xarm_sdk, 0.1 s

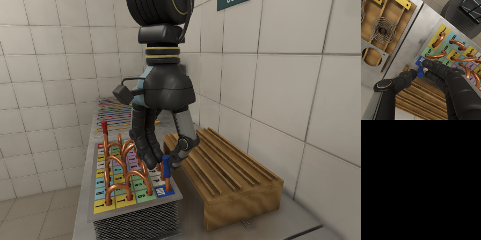R 603 -273 183, -1 -1 -100, -50 87 -1, 19, tips 0 -22 176, 30 12 177, 0 20 179, -30 110 167. Camera 512 -628 382, 31 89 -32, 94 -33 -2
arm.set_servo_cartesian([603.3, -273.4, 182.7, -179.7, -0.9, -149.9])
arm.set_gripper_position(106)
arm.move_thumb(0.0, -21.9, 176.0)
arm.move_index(30.3, 11.8, 177.0)
arm.move_middle(0.0, 20.5, 178.7)
arm.move_ring(-30.3, 110.2, 167.3)

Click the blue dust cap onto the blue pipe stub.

arm.set_servo_cartesian([603.6, -273.5, 183.0, -179.7, -0.9, -149.9])
arm.set_gripper_position(148)
arm.move_thumb(0.0, -26.1, 175.9)
arm.move_index(30.3, 22.1, 178.0)
arm.move_middle(0.0, 24.5, 178.7)
arm.move_ring(-30.3, 120.6, 160.1)
